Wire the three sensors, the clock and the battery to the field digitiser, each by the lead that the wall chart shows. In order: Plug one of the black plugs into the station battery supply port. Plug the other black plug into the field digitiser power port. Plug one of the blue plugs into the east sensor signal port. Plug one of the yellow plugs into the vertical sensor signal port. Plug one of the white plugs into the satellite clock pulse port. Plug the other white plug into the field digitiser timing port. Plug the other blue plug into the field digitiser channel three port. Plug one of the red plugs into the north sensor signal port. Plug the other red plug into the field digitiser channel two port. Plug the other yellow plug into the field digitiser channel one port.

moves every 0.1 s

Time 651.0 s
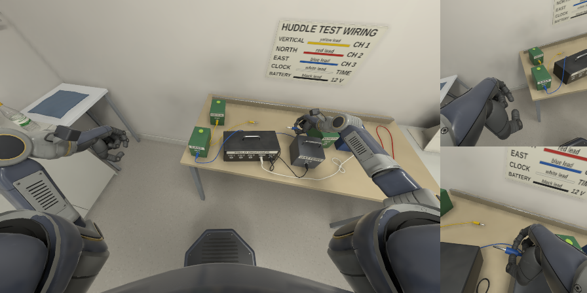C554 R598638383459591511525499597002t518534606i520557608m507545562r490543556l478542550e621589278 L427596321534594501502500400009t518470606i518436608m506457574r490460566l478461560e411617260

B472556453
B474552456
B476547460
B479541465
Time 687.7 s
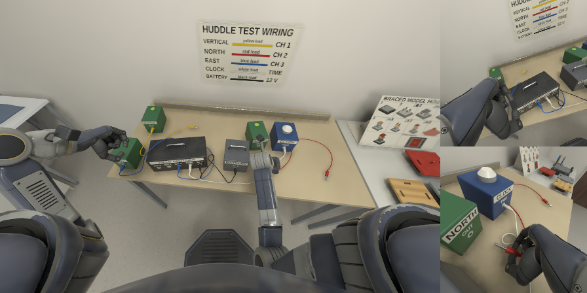C554 R559663347483592536598513513002t520534606i519557608m506545562r490543556l478542550e541630247 L427596321535594501502500400009t518470606i518436608m506457574r490460566l478461560e408617259

R501503491500497501500e527504492
R502500493500497500500e519502495
R502500494500498500500e515501497
Re526501501
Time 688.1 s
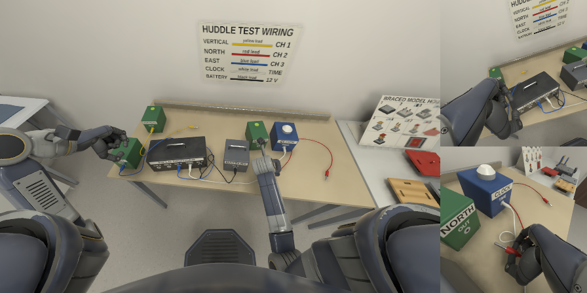C554 R559663344481592535598514516002t520534606i519557608m506545563r490543556l478542550e551631245 L427596321534594501502500400009t518470606i518436608m506457574r490460566l478461560e408617260

R501499497500499500500e542500507
R503499497499499500500e549497511
R502498497499498501500e549493513
R503496496500498501500t500510495i501490494e548489514
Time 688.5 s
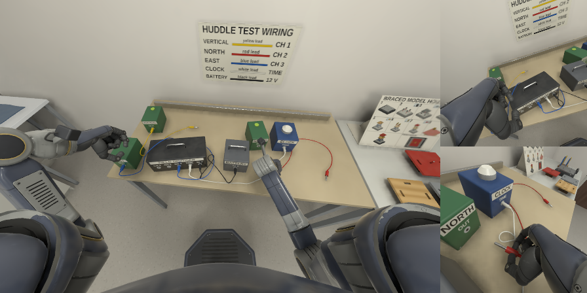C554 R559663343480592535597514518002t520534606i519557608m506545563r490543556l478542550e571629249 L427596321534594501502500400009t518470606i518436608m506457574r490460566l478461560e408617259

R503496496500498500500t500512494i502489493e545487516
R502495496500498500500t500511495i502490494e541484518
R502493497t500508496i501492495e536482518
R503493498499498500500i498491495e531482518
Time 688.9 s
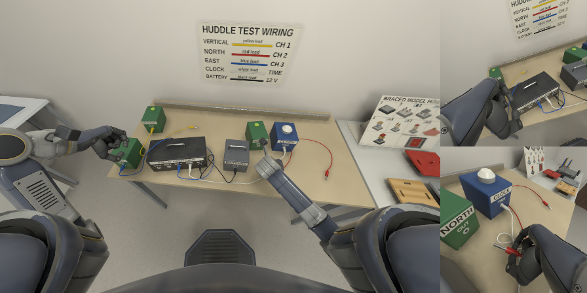C554 R560660342480592534597514521002t519534606i519557608m506545563r490543556l478542550e590623256 L427596321534594501502500400009t518470606i518436608m506457574r490460566l478461560e408617259

R503493498i500492495e527483517
R503493498500499501500e523484515
R502493499500499501500e518485513
R502494499e513488511
